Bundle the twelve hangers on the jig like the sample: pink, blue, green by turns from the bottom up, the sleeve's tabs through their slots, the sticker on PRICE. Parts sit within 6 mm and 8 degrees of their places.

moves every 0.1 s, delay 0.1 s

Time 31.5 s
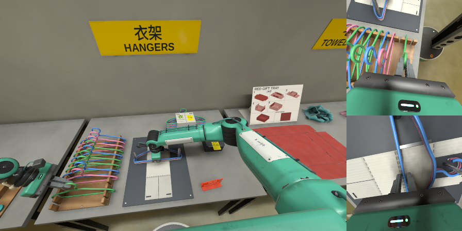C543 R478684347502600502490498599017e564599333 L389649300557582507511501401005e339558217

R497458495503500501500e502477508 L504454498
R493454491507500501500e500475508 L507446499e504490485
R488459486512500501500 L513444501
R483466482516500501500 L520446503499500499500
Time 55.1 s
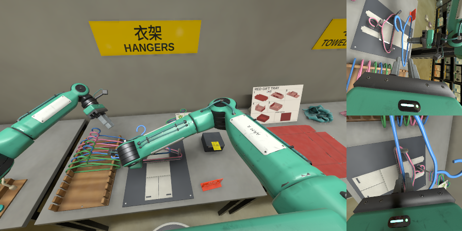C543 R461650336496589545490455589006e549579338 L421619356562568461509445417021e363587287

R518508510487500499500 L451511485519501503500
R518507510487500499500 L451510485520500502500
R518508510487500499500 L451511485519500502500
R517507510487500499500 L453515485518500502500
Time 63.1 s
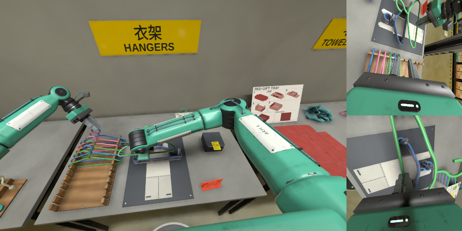C543 R468653340498596528490471595006e559580338 L402623358560577479510467406021e355586276

R517506510487500499500 L452517493518500503500e484496468
R518506510487500499500 L457525494517500502500e488499472
R516506509489500499500 L471530496512500501500e495506482
R512504507492500499500 L485530497506500501500e500508493
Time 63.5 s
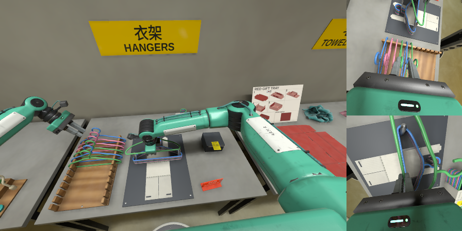C543 R475656345500600510489490599006e566582338 L381631356558582501510494401021e348584261

R507502504495500499500 L495519498
L499506499
hold
R501499498
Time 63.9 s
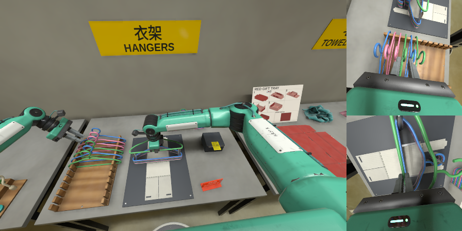C544 R478658347501600501489499599006e568583338 L377641355557582505510499401021e347587258

hold
hold
R501507500501501501500 L502501510
R501516500 L503504519
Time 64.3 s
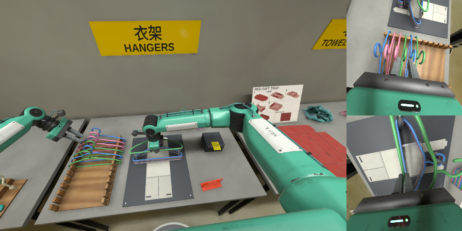C543 R478658347501600501489499599006e568583338 L377640355557582505510499401021e347587259

R502529500 L508511520
R502538500 L512518515
R501537499e492518495 L513518508
R500529499501500500500 L511515502
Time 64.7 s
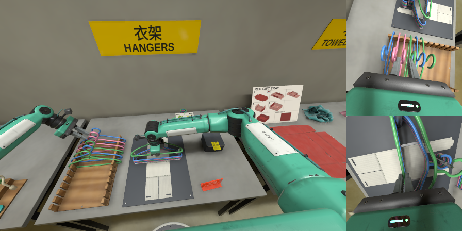C544 R478670347501600502490498599006e567590336 L379645363557582505510499401021e352590266

R500516499 L507509498
R501506499 L505504498
hold
hold
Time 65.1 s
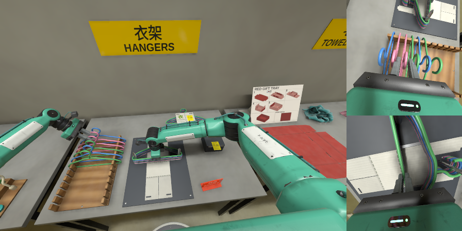C543 R478678347501600502490498599006e565594335 L382650364557582505510499401021e353593267

R501499499500500500511 L501498499500500500478
R501499499
hold
hold
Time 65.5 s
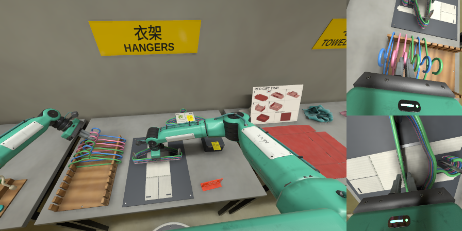C543 R478678347501600502490498599017e565594335 L382650364557582505510499401006e353593267

R501497499 L501496499
R501490499 L501484500
R500482499501500500513 L502470500
R498475496504500501500 L502457499e495484501
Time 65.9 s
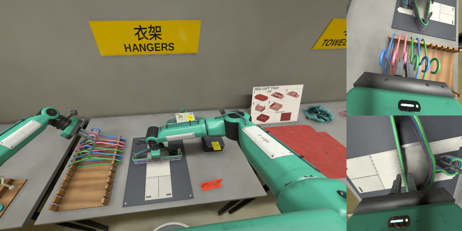C543 R478676347501600502490498599017e566593335 L382646364557582505510499401005e353592267

R494472492506500501500 L501449499e495482501
R491474489508500501500 L501445499e496482503
R488478488510500501500 L502446499500500500500
R488481488511500501500 L502446500
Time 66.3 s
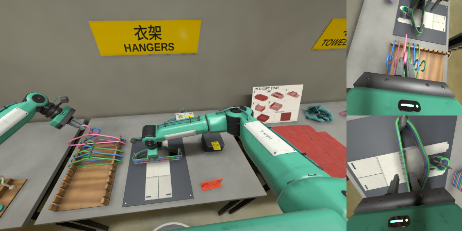C543 R475665344500599512490488599030e565587337 L382625364557582505511499401005e350584267

R488481488512500501500 L505447500499500500500
R488482487511500501500 L516454498495500499500
R489482487511500501500 L530464496490500498500
R489482488511500501500 L542483495486500498500e512496524
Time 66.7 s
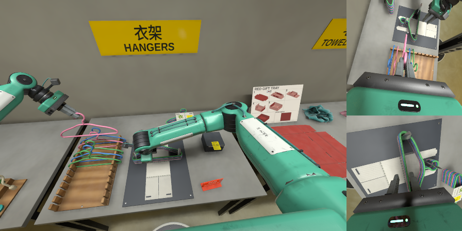C543 R469657339498596529490471595030e560583338 L387604364557582501511494401005e350578270

R488482488511500501500 L548501494483500498500
R487481487511499501500 L551512494482500498500
R488481487511499501500 L550515494482500498500
R488481487511500501500e478490499 L551515493482500498500
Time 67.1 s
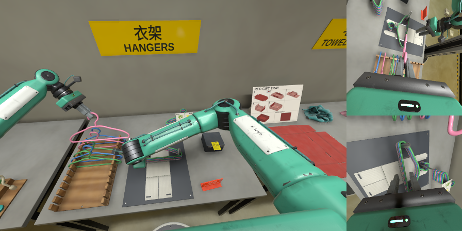C543 R463650334496590544490455589030e552580338 L406606361559578481510469405005e356579280

R489481487511500501500e476489498 L551513493482500498500
R488481487511500501500e476491497 L551514493482500498500
R489482488511500501500e476492496 L550514494482500498500
R490484489509500501500 L550514494482500497500e528513525
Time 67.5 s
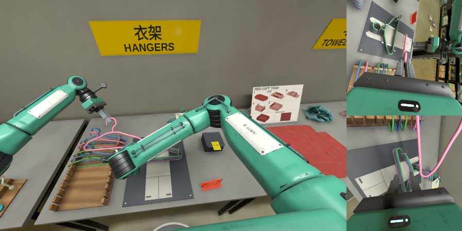C543 R458642329495581558491442581030e542576337 L428612359561569461509445417005e365585290

R492486491507500501500 L549512494483500497500
R496491494505500501500 L544511494485500498500
R500497497 L535508495488500499500
R501499499500500500500 L520505497493500500500
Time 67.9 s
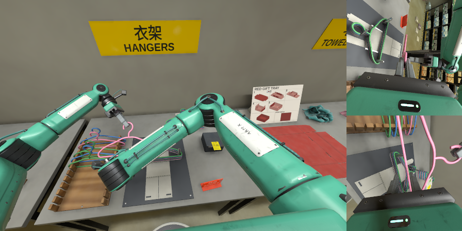C543 R455637326494575566492434575030e535573336 L447618357563555446507426433005e376591299

hold
L501499499
hold
hold
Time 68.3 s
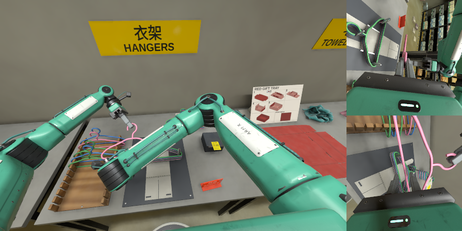C543 R454637326494575565492434575030e535573336 L450618356563553443507424436005e379593301

hold
R497505506
R493510512
R494512513
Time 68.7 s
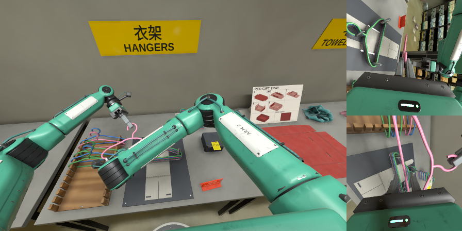C543 R453639328494576565492434575030e535573336 L450618357563553444507424436005e379593301

R497510510
R500506506
hold
hold
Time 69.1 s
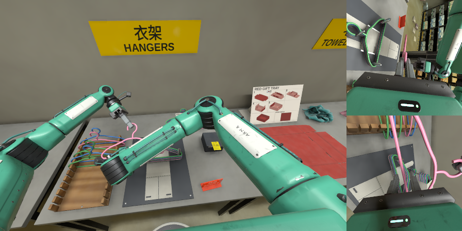C543 R452643332494575565492434575030e535575335 L450618357563553444507424436005e379593301

R501499498499500501470
hold
R501499499500500500500
hold
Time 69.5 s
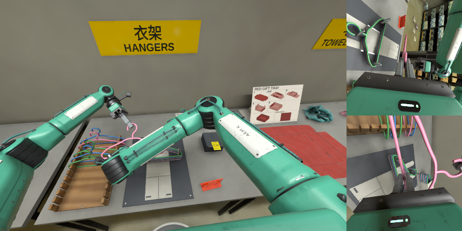C543 R452643332493576565492435576006e535576335 L450618357563553444507424436005e379593301

L501499498500500500516
hold
L501499499
hold
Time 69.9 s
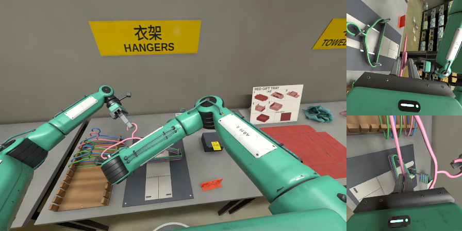C543 R452643332494576565492435575006e535576335 L450618356563553443506424436021e379593301

R502500499 L500497500
R505505497498500500500 L490492506501500500500
R509510496495500500500 L478487511503500500500
R513511501491500499500 L464492505508499501500e485488493
R516509507488500499500 L454500494514500502500e471491478
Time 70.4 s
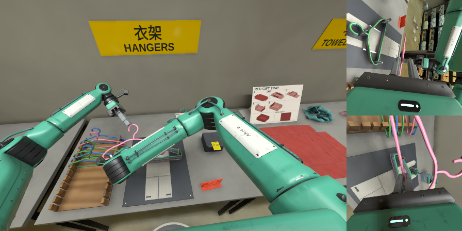C543 R453645331494578562492438578006e537577336 L445616359563554444506425434021e379591301

R517508509487500499500 L449507485518500502500e463494466
R517507510487500499500 L450510481519500502500e463496461
R518508510487500498500 L450512480519500502500e465496458
R518508511487500499500 L451512481519500502500e468495456
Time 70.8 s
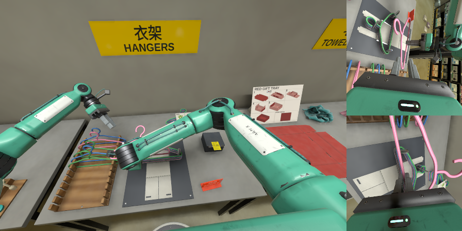C543 R460649335496588547491453588006e548579338 L424618355562567459508443418021e364587287

R518508511487500499500 L451511482519500503500
R518507510487500499500 L451511482519500503500
R518507510487500499500 L450511481519500502500
R518507510487500499500 L451512481519500502500
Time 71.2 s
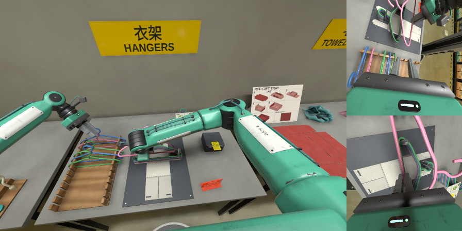C543 R468653340498596529490471595006e558580338 L402624348560578480510468406021e350585267

R518507510488500498500e515502500 L454518482518500502500
R518507510488500498500e511501500 L459524484516500502500
R515506509489500499500 L472530489511500502500
R513504507491500499500 L485530494506500501500
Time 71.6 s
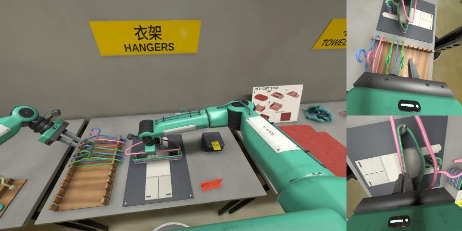C543 R475656345500599510489490599006e566581339 L382632341558581501511494401021e343580247

R508503503 L496519497
R503500501499500500500 L500506499
R501499499 L501499499
R501499498500500500500
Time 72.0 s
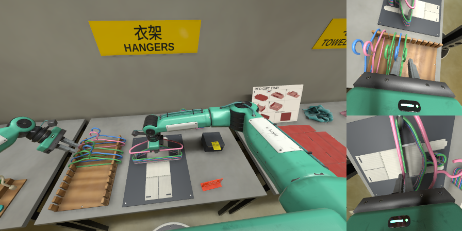C543 R478658346501600502489498599006e568583338 L378640339558582506510500401021e342581243

hold
R501499499
R501502500 L501499504e502501507
R501509500501500500500 L499499514501500501500e504505516
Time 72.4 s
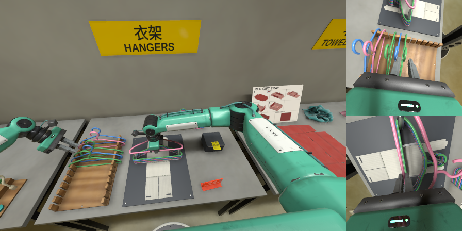C543 R478658346501600502489499599006e568583338 L378640340557582506511500401021e342581244

R501520500 L502504518
R501531500 L508513515
R501534500 L512517510
R501530499 L512516504
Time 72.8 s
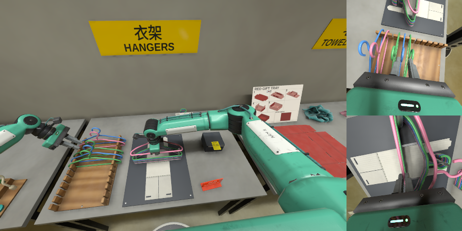C543 R478666347501600502489498599006e567587337 L379643346557582506510500401021e344584249

R501521499 L510511500
R501509499 L506505499
R501502499 L503502499
hold
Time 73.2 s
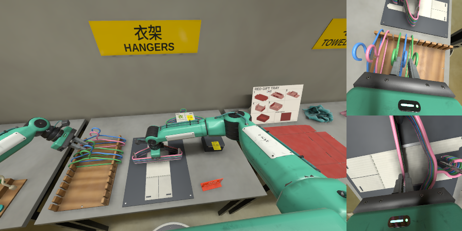C543 R478676347501600502489498599006e566593335 L383648347557582506511500401021e345587251

hold
R501499499500500500511 L501498499500499500478
hold
L501499499500500500500
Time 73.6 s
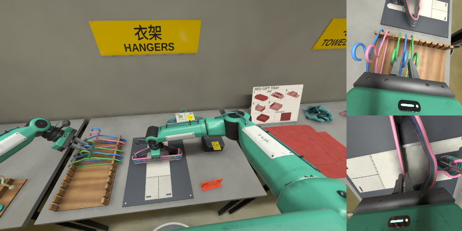C543 R478676347501600502489498599012e566593335 L383649347557582507511500401018e345587251

L502499499
R501497499501500500513 L502496499
R499485498502500501500e499490503 L501484499
R496471495504500501500 L501468499
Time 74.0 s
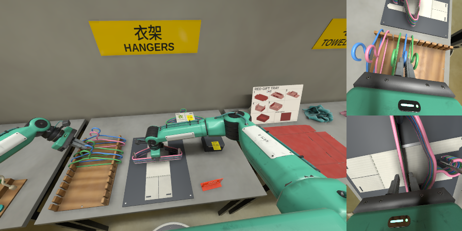C543 R478676347501600503489498599030e566593335 L383649347557582506511500401005e345587251

R490465489510500501500 L501453499
R484465482515500501500 L501445499
R479467479518500502500 L502441499
R478468479519500502500 L504442499499500500500
